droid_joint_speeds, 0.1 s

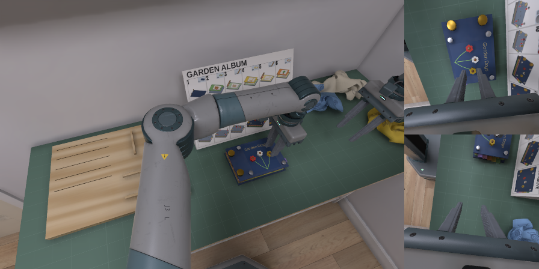R joints 76 82 -66 111 -76 92 -60, 469 -466 939, 0 26 -97, 100 0 0, 50. L joints 92 -11 -92 81 92 -88 1, 511 -217 886, 0 0 -100, 100 -1 0, 28. Torso joints 629. Base. Camera 223 143 1522, 54 -19 -82, -32 -95 1

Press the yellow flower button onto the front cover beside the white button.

[0.01, 0.00, 0.01, -0.01, 0.01, 0.02, 0.00, 0.61, 0.22, 0.41, 0.14, 0.62, 0.22, -0.11, 0.23, 0.78, -0.008, 0.000, 0.000, 0.00]
